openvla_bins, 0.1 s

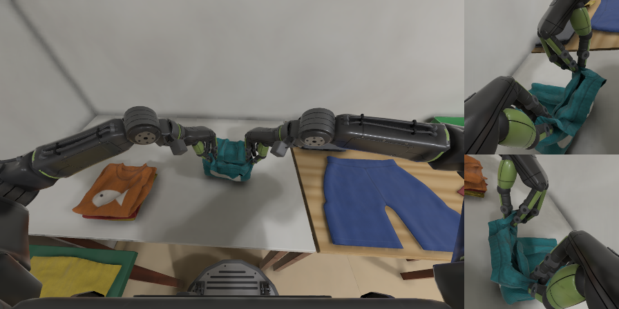R 55 10 515, -22 65 73, -69 -63 36, 1, tips 16 30 124, 22 46 124, 5 48 126, -13 47 122, -27 49 109. L -65 7 515, 22 65 72, -69 63 -35, 0, tips 15 -38 125, 21 -52 126, 4 -53 126, -12 -44 120, -28 -48 109. Base. Camera 1297, 0 -66 -75

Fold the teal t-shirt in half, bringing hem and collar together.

128 123 133 126 131 128 0 128 128 128 128 128 128 128 128 128 128 128 128 128 128 128 128 124 132 128 128 128 0 128 128 128 128 128 128 128 128 128 128 128 128 128 128 128 128 128 128
